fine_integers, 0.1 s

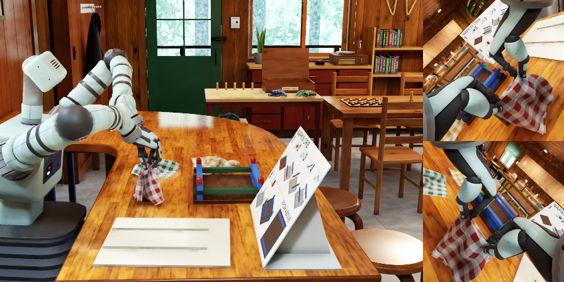R 445 -42 1124, -3 10 -99, 93 36 1, 1, tips 13 32 105, 19 42 105, 4 48 104. L 436 36 1124, -1 -10 -99, -98 18 -1, 0, tips 13 -33 104, 18 -43 106, 3 -48 104. Base. Camera 695 -1695 1626, -3 97 -24, 100 3 0
44453,-4188,112449,-17275,-25256,-1028,63,1270,3151,10470,1877,4183,10545,374,4766,10359,43637,3585,112445,19685,-23540,1146,0,1286,-3287,10395,1824,-4256,10566,349,-4826,10367,0,0,0

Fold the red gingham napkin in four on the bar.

46410,-2380,113242,-17514,-25399,-1216,0,1678,6046,9064,1438,2038,9429,383,4302,10140,45704,5540,113181,19705,-23813,1352,0,1616,-5993,9009,1522,-2139,9443,361,-4426,10125,14,-17,-2
